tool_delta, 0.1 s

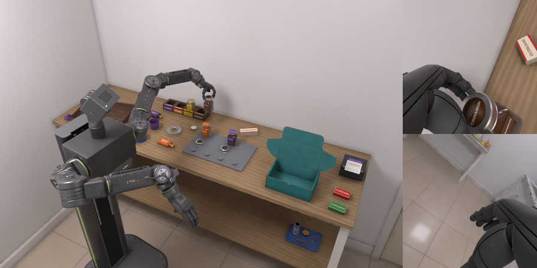R -80 1036 896, 0 100 0, 82 0 -58, 81, tips 13 -10 103, 18 89 104, 3 90 105, -11 90 102, -24 88 86. L 23 1121 1930, 0 100 0, -89 0 -45, 47, tips 13 -8 105, 20 -67 105, 5 -67 105, -9 -36 47, -18 -35 42. Base. Camera 1348, -1 59 81, 100 2 0

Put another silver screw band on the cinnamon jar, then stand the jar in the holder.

R502499500 L498499501500500500485t501484498i499508499m500508498r500500500l500500500 B482541530
